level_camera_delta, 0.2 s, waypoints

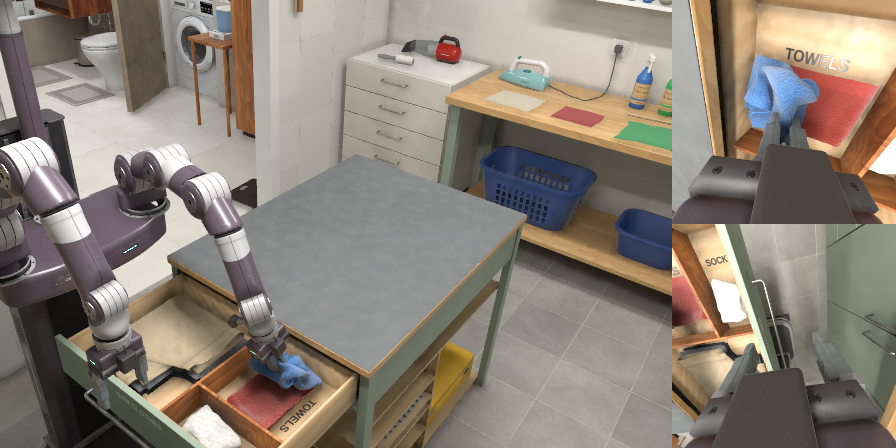R -389 931 853, 0 100 0, -61 0 -79, 78. L -105 1087 1096, 18 96 23, -58 29 -76, 15. Base. Camera 1911, 2 52 85, 100 -4 0

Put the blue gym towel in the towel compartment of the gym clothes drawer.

R500500500500500500500 L494516492498500501494 B500500500
